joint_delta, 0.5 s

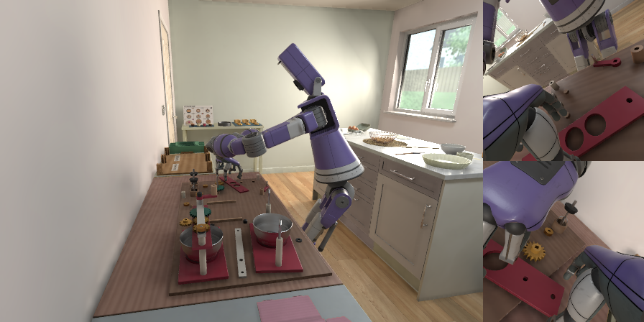R joints 73 15 -66 81 46 -59 13, 542 64 41, 0 0 -100, 71 71 0, 44, tips 15 6 124, 15 87 126, 6 44 75, -10 40 66. L joints 84 38 -77 74 109 -87 -104, 457 149 52, 3 -3 -100, 70 71 0, 66, tips 15 -6 124, 24 -87 125, 7 -87 125, -10 -40 66. Torso joints 487. Base. Camera 30 1463 542, 27 -92 -28, -96 -28 0

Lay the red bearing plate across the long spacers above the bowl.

R483493494474490529489499t500500500i500500500m500500499r500500499 L486491482474502525468500t500500500i500500500m500500500r500500500 B500500500
